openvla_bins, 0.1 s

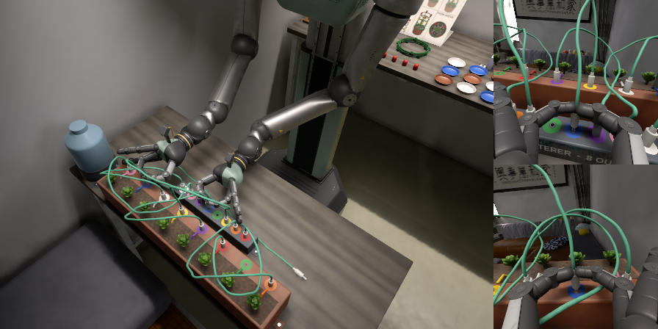R -291 34 927, -62 63 -47, -79 -48 39, 1, tips 0 -12 129, 23 104 128, 0 6 131, -23 103 129. L -114 106 923, -53 66 -52, -85 -42 33, 0, tips 0 10 127, 23 -102 130, 0 -7 131, -23 -104 128. Base. Camera 855, 0 -64 -76

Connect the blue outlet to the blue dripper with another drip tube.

128 128 128 128 128 128 0 128 128 128 128 128 128 128 128 128 128 128 128 128 128 128 128 128 128 0 128 128 128 128 128 128 128 128 128 128 128 128 128 128 128
